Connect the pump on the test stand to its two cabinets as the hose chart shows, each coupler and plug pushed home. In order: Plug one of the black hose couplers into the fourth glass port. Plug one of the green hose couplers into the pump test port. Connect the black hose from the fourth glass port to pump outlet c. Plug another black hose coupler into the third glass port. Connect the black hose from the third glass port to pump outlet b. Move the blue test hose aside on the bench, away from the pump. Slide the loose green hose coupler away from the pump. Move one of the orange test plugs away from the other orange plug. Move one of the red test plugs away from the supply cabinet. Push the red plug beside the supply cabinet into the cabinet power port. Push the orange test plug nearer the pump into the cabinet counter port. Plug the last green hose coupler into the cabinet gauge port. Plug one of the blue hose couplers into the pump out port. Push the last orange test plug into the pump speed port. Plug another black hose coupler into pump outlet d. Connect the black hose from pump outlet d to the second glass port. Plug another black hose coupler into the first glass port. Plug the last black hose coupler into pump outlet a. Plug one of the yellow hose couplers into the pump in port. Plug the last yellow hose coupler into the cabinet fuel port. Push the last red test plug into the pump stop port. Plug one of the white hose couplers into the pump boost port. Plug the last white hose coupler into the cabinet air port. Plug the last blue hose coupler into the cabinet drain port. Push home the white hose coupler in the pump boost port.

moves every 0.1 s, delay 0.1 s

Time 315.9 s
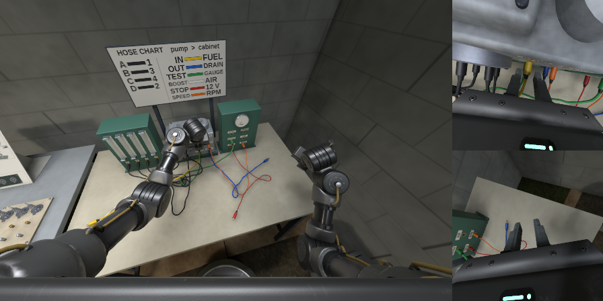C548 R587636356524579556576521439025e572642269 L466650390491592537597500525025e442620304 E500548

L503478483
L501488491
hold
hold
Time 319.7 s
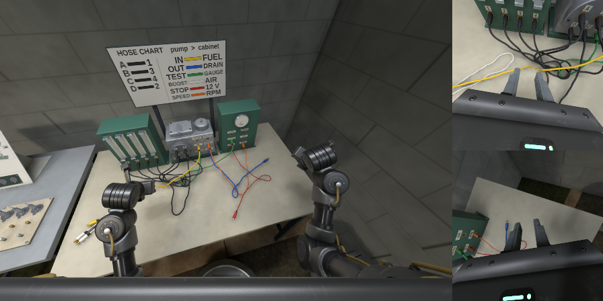C548 R587636357524579556576521439025e571642269 L416647335484577562598507517031e438648238 E500548

hold
hold
hold
hold
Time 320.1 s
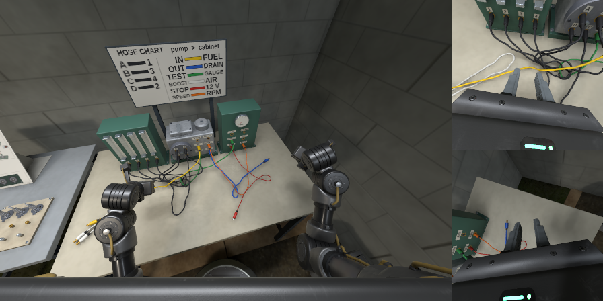C548 R587636357524579556576521439025e571642269 L416647335484577562598508517031e438648238 E500548

hold
hold
hold
L499499501
L496496504501499500500
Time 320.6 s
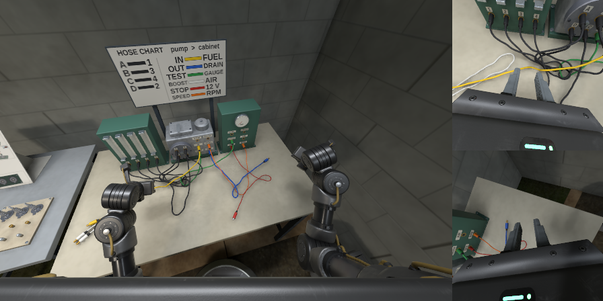C548 R587636357524579556576521439025e572642269 L416647335484577562598508517031e438648238 E500548

L491491508503498500500
L483484513506497500500
L476478518508496500500
L469472520510495500500
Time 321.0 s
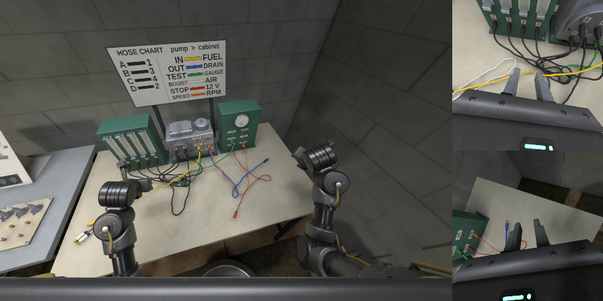C548 R587636357524579556576521439025e572642269 L412644338482574565598507519031e438648241 E500548

L462467521512493501500
L454464518514491501500e504495533
L446462514514488502500e502493536
L441463507514486502500e507489541
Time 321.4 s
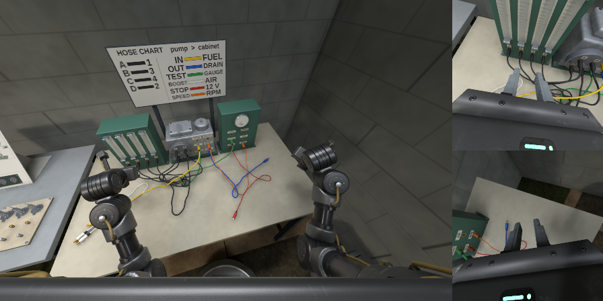C548 R587636356524579556576521439025e571642269 L398631346476563574596503528031e442646254 E500548

L438467500514484502500e508486543
L439474492512482501500e509484545
L441484484509481500500e510480544
L447496478506480498500e512477545
